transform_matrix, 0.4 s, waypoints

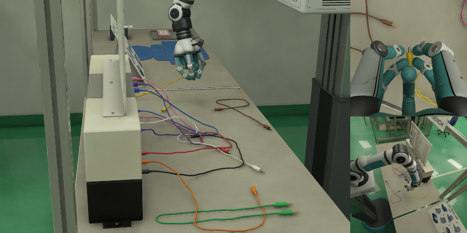R 500 -37 133, -17 30 -94, 88 -38 -28, 24, tips 0 -25 147, 24 -8 146, 10 9 144, 13 -17 93, -7 -3 141. Base. Camera 815 1959 716, -12 -93 -35, -99 12 0
matrix: 0.445 0.880 -0.165 0.500 0.872 -0.383 0.304 -0.037 0.204 -0.279 -0.938 0.133; gripper: 0.024; thumb: 0.000 -0.025 0.147; index: 0.024 -0.008 0.146; middle: 0.010 0.009 0.144; ring: 0.013 -0.017 0.093; little: -0.007 -0.003 0.141
base: 0.000 0.000 0.000

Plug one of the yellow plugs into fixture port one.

matrix: 0.496 0.855 -0.151 0.411 0.846 -0.436 0.308 0.078 0.197 -0.281 -0.939 0.112; gripper: 0.009; middle: 0.000 0.003 0.138; ring: 0.013 -0.017 0.094; little: 0.005 0.002 0.131
